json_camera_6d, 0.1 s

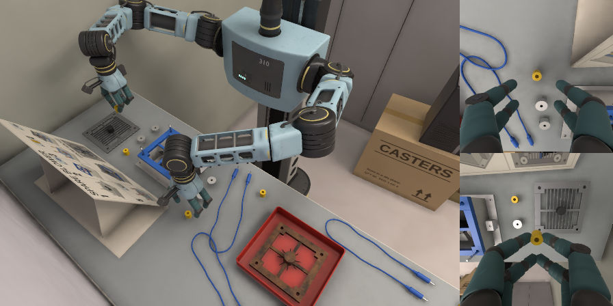R -356 -161 993, 4 62 78, -77 -48 42, 12, tips 19 -13 130, 19 15 131, -19 6 128, -19 -5 128. L -109 139 854, 3 62 78, -78 -47 41, 58, tips 18 37 131, 19 -37 131, -19 -37 131, -19 37 131. Base. Camera 806, -3 -62 -78
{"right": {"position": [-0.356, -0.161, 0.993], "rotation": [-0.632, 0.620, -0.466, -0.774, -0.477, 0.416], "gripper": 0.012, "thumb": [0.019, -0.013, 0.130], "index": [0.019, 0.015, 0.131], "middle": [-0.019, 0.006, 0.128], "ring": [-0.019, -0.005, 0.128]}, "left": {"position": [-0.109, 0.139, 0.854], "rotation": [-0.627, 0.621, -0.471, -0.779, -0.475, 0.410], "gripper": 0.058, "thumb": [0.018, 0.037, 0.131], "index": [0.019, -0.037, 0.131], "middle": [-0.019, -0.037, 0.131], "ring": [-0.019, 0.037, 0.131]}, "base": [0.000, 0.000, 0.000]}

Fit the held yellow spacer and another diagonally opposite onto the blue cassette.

{"right": {"position": [-0.357, -0.161, 0.993], "rotation": [-0.632, 0.620, -0.466, -0.774, -0.477, 0.415], "gripper": 0.000, "thumb": [0.019, -0.002, 0.126], "index": [0.019, -0.003, 0.123], "middle": [-0.019, -0.004, 0.123], "ring": [-0.019, 0.004, 0.123]}, "left": {"position": [-0.110, 0.152, 0.870], "rotation": [-0.626, 0.621, -0.471, -0.779, -0.475, 0.409], "gripper": 0.036, "thumb": [0.018, 0.025, 0.131], "index": [0.019, -0.025, 0.131], "middle": [-0.019, -0.024, 0.131], "ring": [-0.019, 0.025, 0.131]}, "base": [0.000, 0.000, 0.000]}
